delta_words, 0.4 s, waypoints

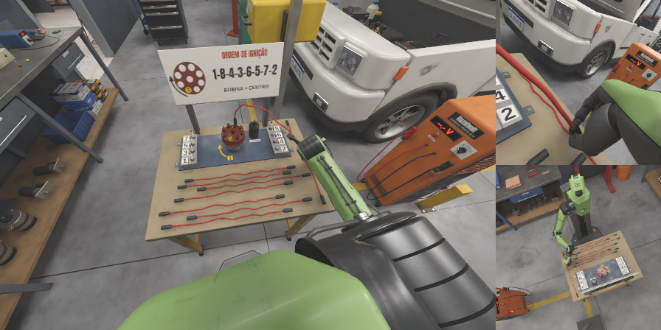R 256 588 442, -8 98 15, 79 -3 61, 2, tips 14 35 124, 20 59 125, 7 45 62, -10 43 56. Base. Head -18 56. Camera 698, 0 83 56, 100 0 0

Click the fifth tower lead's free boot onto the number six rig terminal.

R left 13 up 2 away 29 tipaway 4 tipleft 4 close 2t507520492i500480491m500500500r500499501 B500500499
